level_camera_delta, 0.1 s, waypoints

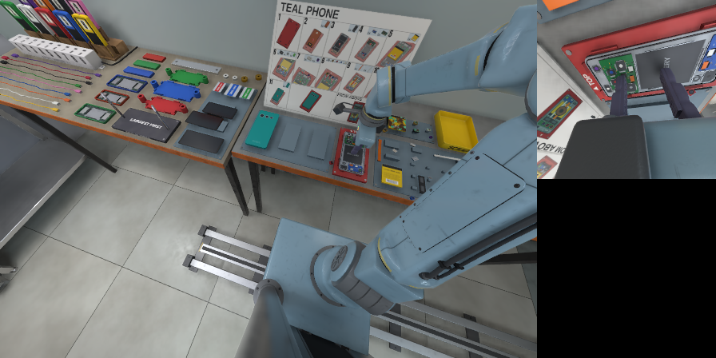R 288 461 384, 0 100 0, -31 0 -95, 42. Base. Camera 1310, 0 89 46, 100 0 0

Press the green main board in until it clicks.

R500509499500500499500 B500500500
